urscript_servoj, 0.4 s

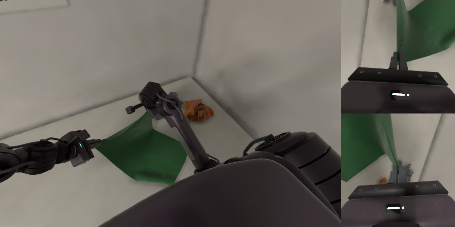R joints 11 -3 -8 113 -26 -100 -66, 531 -132 1005, 42 0 -91, 89 17 41, 4. L joints 59 64 -70 124 -52 -20 46, 472 123 1004, 42 -42 -80, -90 -10 -42, 4. Torso joints 804. Base. Head -28 52. Camera 122 -34 1508, 54 -29 -79, -47 -88 0
servoj([0.1860, -0.0446, -0.1483, 1.9771, -0.4560, -1.7520, -1.1593]) # right
rq_move(247) # right
servoj([1.0217, 1.1217, -1.2164, 2.1676, -0.9095, -0.3490, 0.7953]) # left
rq_move(246) # left
set_torso([0.804])
set_base([0.000, 0.000, 0.0000])
set_head([-0.4895, 0.9074])

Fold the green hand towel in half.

servoj([0.1865, -0.0471, -0.1436, 1.9766, -0.4636, -1.7522, -1.1571]) # right
rq_move(241) # right
servoj([1.0234, 1.1226, -1.2169, 2.1693, -0.9095, -0.3500, 0.7954]) # left
rq_move(255) # left
set_torso([0.846])
set_head([-0.4876, 0.9072])
